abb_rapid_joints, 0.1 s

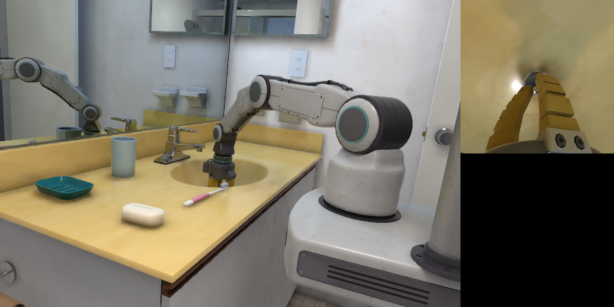R joints 38 78 54 49 -8, 498 -346 616, 0 0 -100, -50 -87 0, 15. Torso joints 374. Camera 71 683 1022, 36 -91 -20, -92 -38 9
MoveAbsJ [38.2,77.7,53.7,48.5,-8.2], vmax, fine, tool0;
g_MoveTo 14.6;
Set_torso [374.0];

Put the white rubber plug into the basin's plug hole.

MoveAbsJ [38.2,77.9,53.3,49.1,-8.2], vmax, fine, tool0;
g_MoveTo 32.8;
